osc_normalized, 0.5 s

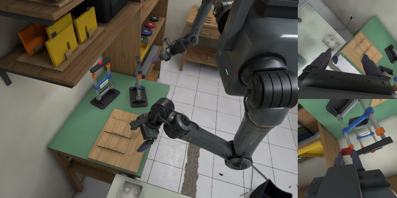R 361 -459 317, 77 -14 -63, 32 93 18, 29. L 408 201 372, 42 5 -90, 36 -92 12, 94. Base. Camera 371 645 1088, 0 -69 -73, -100 -5 5

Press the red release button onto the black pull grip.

[0.309, 0.186, 0.347, -0.252, -0.307, 0.398, 1.00, 0.000, 0.000, 0.000, 0.000, 0.000, 0.000, -1.00, 0.000, 0.000, 0.000]
